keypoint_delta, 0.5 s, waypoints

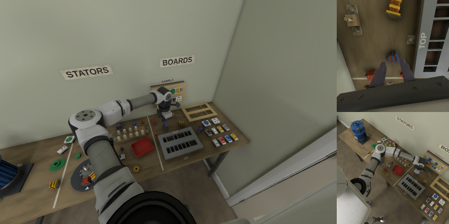R -25 579 521, -1 100 0, 50 1 -86, 34. Base. Camera 641, 0 68 73, 100 0 0

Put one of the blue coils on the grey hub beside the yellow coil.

R501524500499500499499500500 B500500500
